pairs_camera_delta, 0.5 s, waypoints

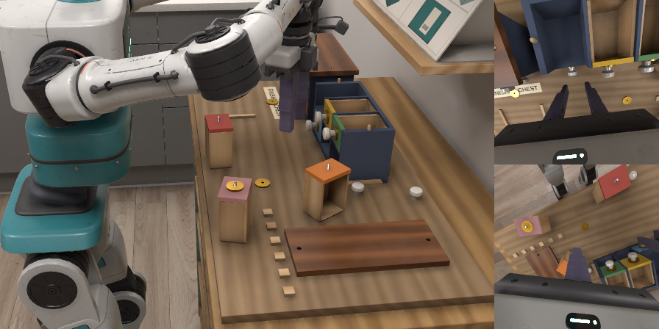R 75 -77 1186, -2 86 51, 41 -46 79, 0. L 115 -127 1426, -2 86 51, 13 51 -85, 42. Base. Camera 724, 2 -86 -51

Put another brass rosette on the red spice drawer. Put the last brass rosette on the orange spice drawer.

R: position x=-19 y=+41 z=+50 rotation rx=+0.2 ry=-7.9 rz=-4.7 | L: position x=-17 y=-24 z=+76 | base forward=+0 left=+0 turn_left=+0.0
